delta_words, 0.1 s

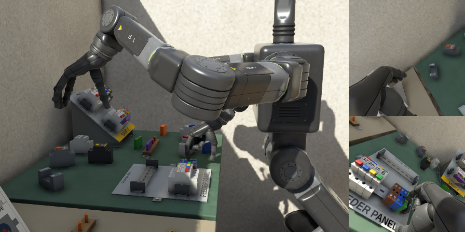R 90 392 1064, -1 100 0, -99 -1 16, 40, tips 15 9 124, 15 86 125, 6 43 74, -10 40 66, -21 40 59. L -228 173 852, 0 100 0, 99 0 -16, 96, tips 15 12 123, 21 -106 124, 4 -106 125, -13 -107 122, -28 -104 102. Base. Camera 458, 0 23 97, 100 -1 0

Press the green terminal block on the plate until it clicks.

R right 2 down 14 away 1 tipright 1 close 1t500500500i500498500m500500500r500500501l500499501 L right 1 near 1
